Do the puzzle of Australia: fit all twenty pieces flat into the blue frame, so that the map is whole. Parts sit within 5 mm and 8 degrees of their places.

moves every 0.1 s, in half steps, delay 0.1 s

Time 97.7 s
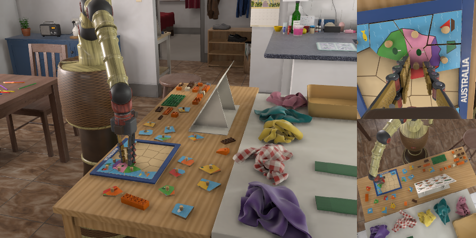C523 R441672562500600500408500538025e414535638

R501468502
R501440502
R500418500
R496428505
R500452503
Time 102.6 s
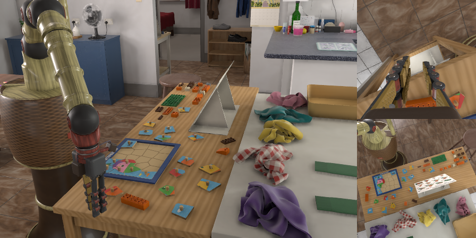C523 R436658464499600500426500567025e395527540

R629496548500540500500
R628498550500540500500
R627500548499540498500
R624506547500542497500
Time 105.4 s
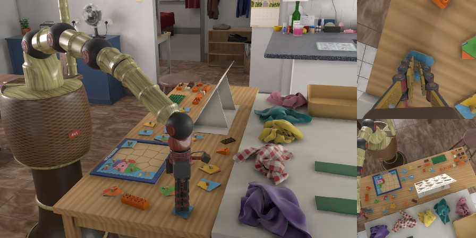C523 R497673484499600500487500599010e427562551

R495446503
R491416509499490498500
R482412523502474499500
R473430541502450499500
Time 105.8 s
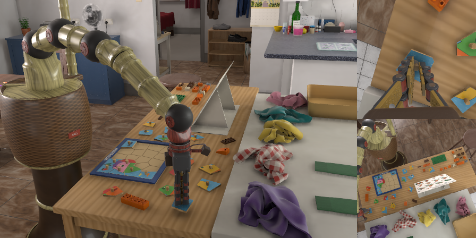C523 R496665484500600499485501599009e426553552

R459460560501430502500
R445488582501414502500
R436492596501406502500
R429496608501402502500
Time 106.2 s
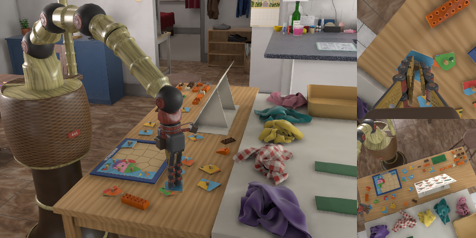C523 R489656495501600499443501582009e422532558

R426494611501402502500
R425496612502402503500
R426496611502402503500
R426496611502402503500
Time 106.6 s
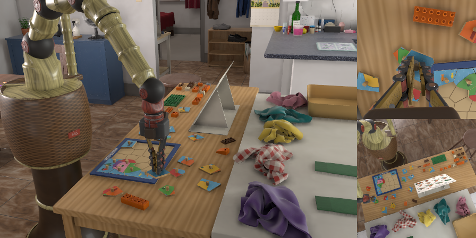C523 R474656518501600499404501527009e415514568

R425496609501400502500
R426496611501400502500
R425498609502402503500
R426500611502402503500
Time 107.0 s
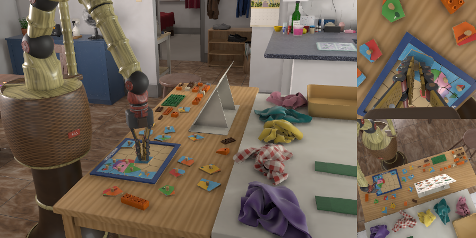C523 R459656540501600499409500458009e409502579

R425504609504402502500
R427512608503402500500
R430520603503402500500
R440530589501408502500
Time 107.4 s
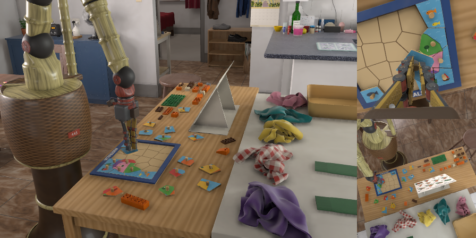C523 R445657563500600499457499410009e404495589

R452532571501418502500
R466526549503438500500
R477518531502460499500
R488508514502482499500
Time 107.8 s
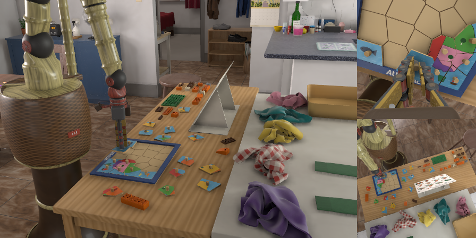C523 R435663578500600500513500401009e405496595

R493500505500494500500
hold
hold
R492510496500498500500
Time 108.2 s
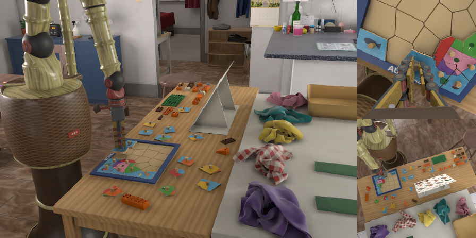C523 R433665580500600500522500402009e405496595

R487522492500494500500
R487524492
R492516496
R496512501
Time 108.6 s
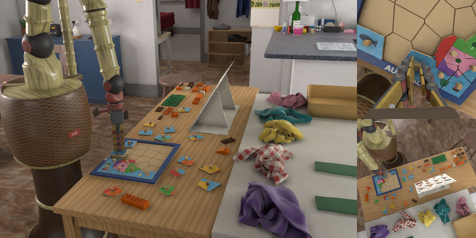C523 R432668578500600500524500403009e407499593

R497512502
R496508498
R497504495
R495500496
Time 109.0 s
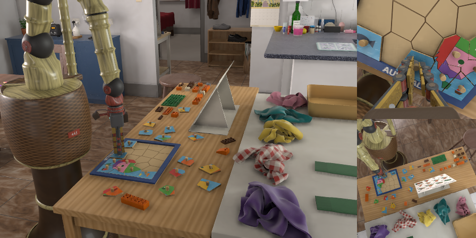C523 R432671578500600500524500403009e408501592

R496500498
hold
hold
R498498501
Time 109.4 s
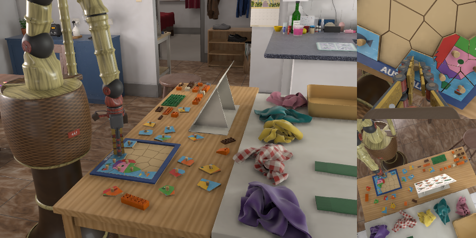C523 R431672578500600500524500403009e408502592

hold
hold
hold
R497498500500500500516
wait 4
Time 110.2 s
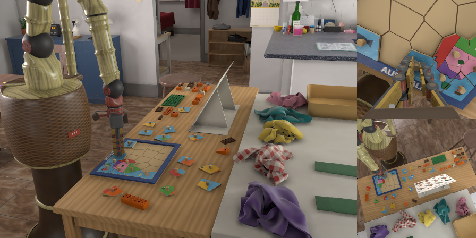C523 R432672578500600500524500403012e408502592

hold
hold
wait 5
R496498498
hold
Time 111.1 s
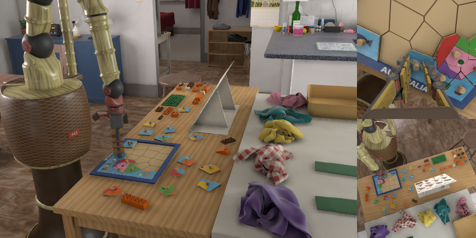C523 R432672578500600500524500403025e408502592

hold
hold
R497480500
R498460501
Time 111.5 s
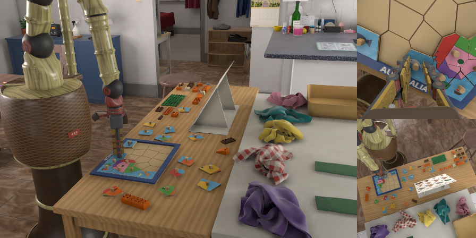C523 R431672578499600500524500403025e408502591

R502440510502502499500
R506436523500504500500
R515450546500506500500
R527472569500510500500
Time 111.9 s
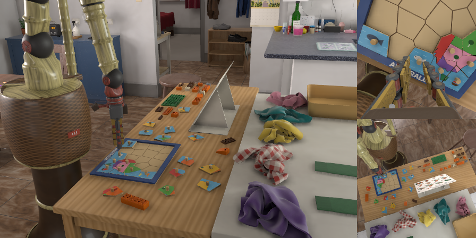C523 R432661581500600499522499402025e403494596

R536490597501512502500
R542496615500514500500
R545500627502514499500
R546502631502514499500
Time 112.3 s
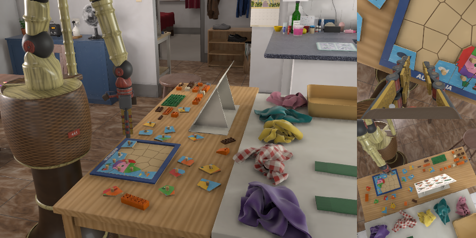C523 R440659601500600498513499401025e406491609

R546506629504514499500
R543512624504514499500
R539516607503514498500
R531518589502512499500
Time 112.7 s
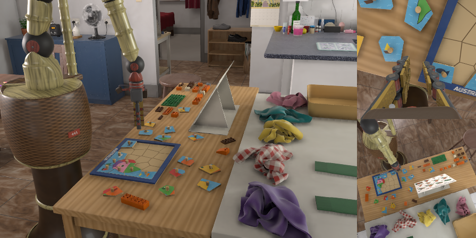C523 R450661626499600499504499400025e412494625

R521514561503508498500
R511510536504506499500
R503504515
hold
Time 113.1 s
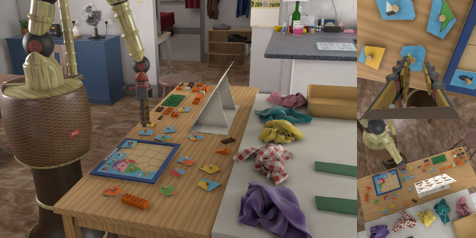C523 R454664637499600499498499400025e416497634

R498498501
hold
R498500501
R498514504
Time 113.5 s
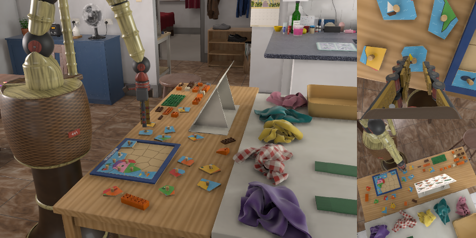C523 R454664638500600500498500400025e416498634

R499532506
R499540506
R498536504499500498475
R497522502
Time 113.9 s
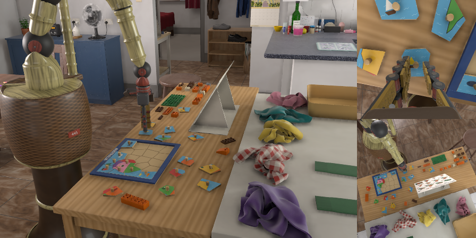C523 R455671639499600500498500400025e420503635

R496508501
hold
R496498498
hold
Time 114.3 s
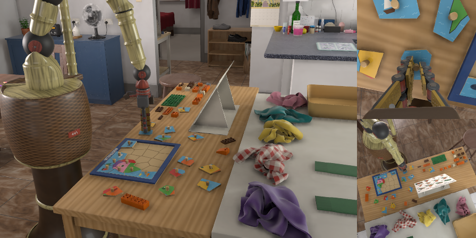C523 R454673639500600500498500400010e421505636

hold
R497478500
R496454498
R495432489500502500500
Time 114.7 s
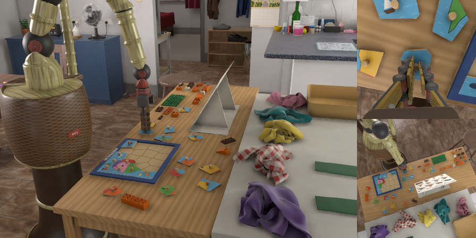C523 R454671639500600500498500400009e421504636

R490426475500504500500
R481444452500508500500
R472468429501512502500
R463490402500516503500
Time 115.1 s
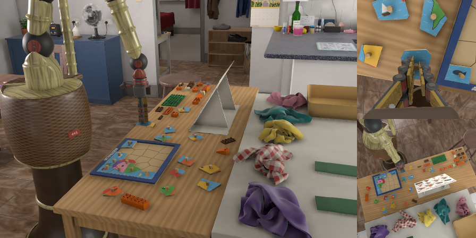C523 R452659632501600500494500400009e412494632

R459498382498516501500
R450508374498516501500
R450516374497516500500
R456522389497516500500
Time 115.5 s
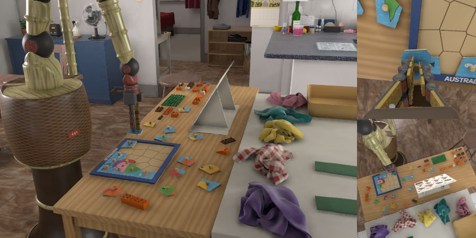C523 R444660609500600501483501402009e409492617

R464524410497516500500
R475520440496512501500
R484514463
R493504483497502500500
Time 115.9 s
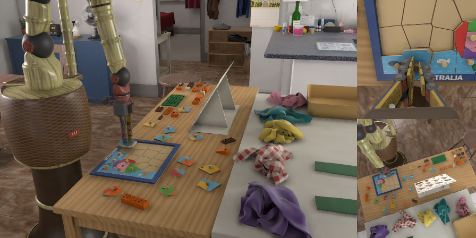C523 R437665592500600500473501404009e408496604

R497500495
hold
hold
R496508501
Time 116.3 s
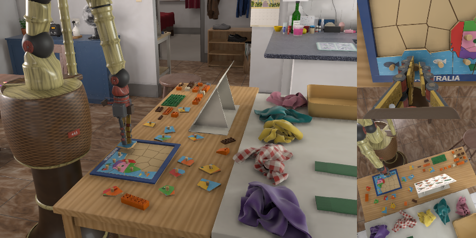C523 R437665591500600500473500404009e409496602

R494518502
R494520502500498500500
R497516500
R497512500
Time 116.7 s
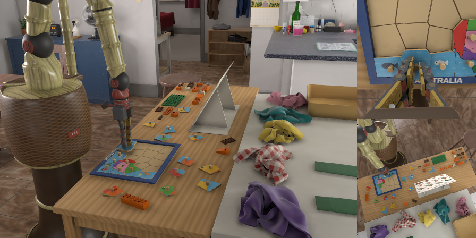C523 R437669591500600500474500404009e410499602

R496512501
R496508501
R494504499
R494500499
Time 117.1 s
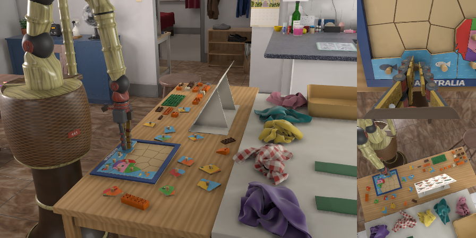C523 R436672591500600500474500404009e412501601

R496500501
hold
hold
hold
